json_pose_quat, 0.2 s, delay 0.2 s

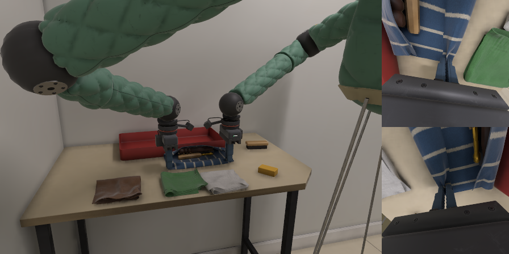R 580 -33 18, 0 0 -100, 88 -47 1, 6. L 678 180 17, 0 0 -100, -90 43 0, 3. Base. Camera -55 697 417, 73 -62 -28, -65 -76 0
{"right": {"position": [0.580, -0.033, 0.018], "rotation": [0.002, 0.858, 0.513, 0.001], "gripper": 0.006}, "left": {"position": [0.678, 0.180, 0.017], "rotation": [0.000, 0.532, -0.847, 0.001], "gripper": 0.003}, "base": [0.000, 0.000, 0.000]}

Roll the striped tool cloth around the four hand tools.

{"right": {"position": [0.579, -0.032, 0.022], "gripper": 0.000}, "left": {"position": [0.678, 0.180, 0.023], "rotation": [-0.001, 0.532, -0.847, 0.001], "gripper": 0.006}}
